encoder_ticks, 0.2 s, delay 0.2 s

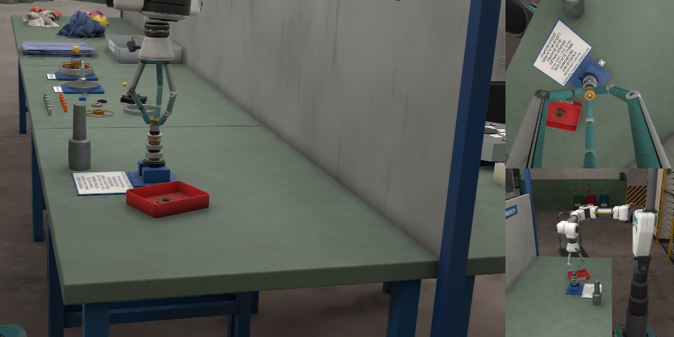R joints 88 28 -95 99 -93 84 -112, 459 -8 159, 0 0 -100, 100 6 0, 18, tips 0 -16 199, 14 7 200, -13 8 199. Torso joints 419. Base. Camera -57 -1966 610, 36 89 -27, 93 -36 5
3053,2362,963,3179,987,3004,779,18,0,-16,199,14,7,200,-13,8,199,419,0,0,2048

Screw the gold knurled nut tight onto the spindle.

3043,2364,978,3180,980,3014,1458,3,0,-5,196,-4,-1,193,3,-2,193,419,0,0,2048
